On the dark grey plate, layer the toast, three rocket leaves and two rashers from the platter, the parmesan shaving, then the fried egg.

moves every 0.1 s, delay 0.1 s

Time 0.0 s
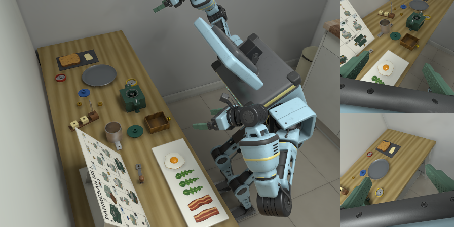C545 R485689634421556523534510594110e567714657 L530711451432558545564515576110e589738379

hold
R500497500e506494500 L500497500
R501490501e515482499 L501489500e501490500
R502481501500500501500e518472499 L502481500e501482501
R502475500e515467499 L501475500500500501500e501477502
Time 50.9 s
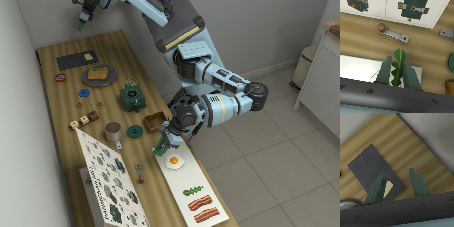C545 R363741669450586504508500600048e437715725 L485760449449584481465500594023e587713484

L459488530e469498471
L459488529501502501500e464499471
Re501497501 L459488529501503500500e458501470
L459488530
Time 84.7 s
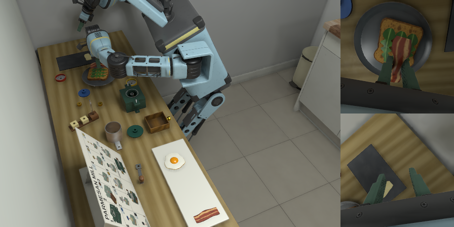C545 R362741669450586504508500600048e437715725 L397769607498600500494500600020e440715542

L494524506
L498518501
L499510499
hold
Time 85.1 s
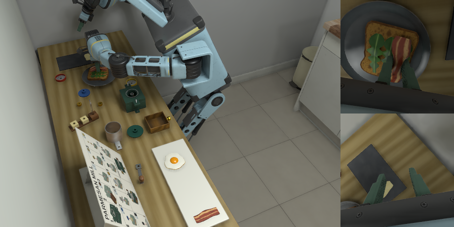C545 R362741669450586504508500600048e437715725 L395776609498600499494501600020e441719546

hold
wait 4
L500500500500500500522
hold
hold
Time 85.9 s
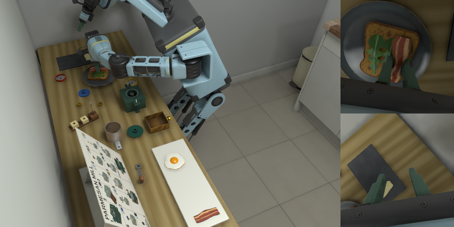C545 R363741669450586504508500600048e437715725 L395776609498600499494500600031e441719545

hold
L501495499
L502487497
L505480487500500502500
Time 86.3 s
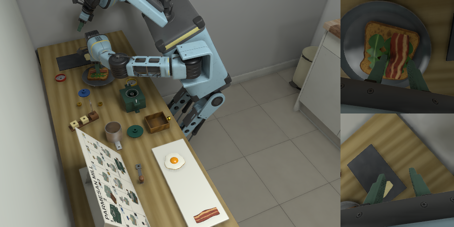C545 R362741669450586504508500600048e437715725 L395775608498600499494500600042e440718544

L510478472500499505500
L514478458500498507500
L516480451500498508500
L517481449499498509500
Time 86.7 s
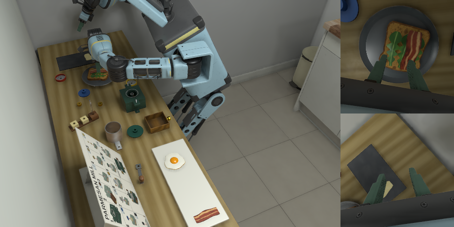C545 R362741669450586504508500600048e437715725 L399767598491600499493500600042e441714530

L518482450499498509500e516485445
L518482450499497508500
L518483449499497508500
L518483449498498508500
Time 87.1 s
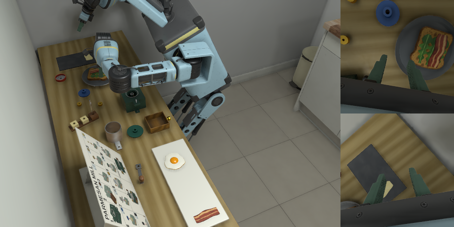C545 R363741669450586504508500600048e437715725 L407758573477597498489499599042e450707499

L519483449498498507500
L519485449498498507500
L520490448499498507500e540495457
L520495448499497506500e545497457
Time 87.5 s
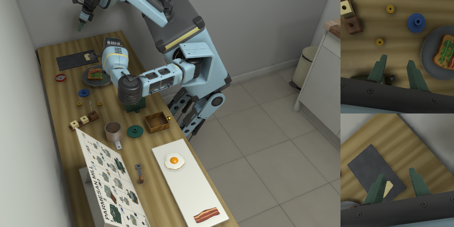C545 R362741669450586504508500600048e437715725 L416751551466594495486500599042e466705479

L519498448499497506500
L519499448498498505500
L519500447498498505500
L519500447499497505500
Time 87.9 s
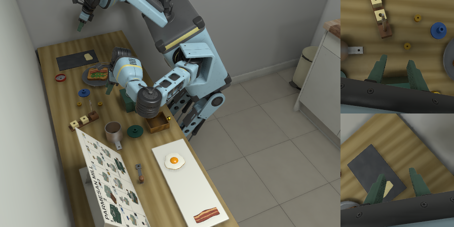C545 R362741669450586504508500600048e437715725 L424750529458590493483500599042e488707463

L519500447499497504500e564505477
L519500447499498503500
L519500448499498502500
L522501448499497502500
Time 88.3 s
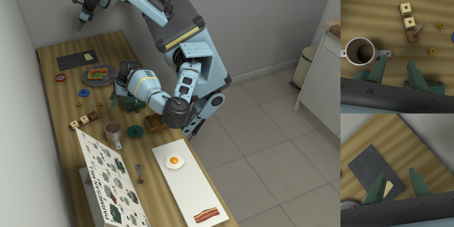C545 R363741669450586504508500600048e437714725 L433750505453588491480499598042e516710456

L525499450499497502500
L530500453499498501500
L534501456499498499500
L536504458500497499500e557507513
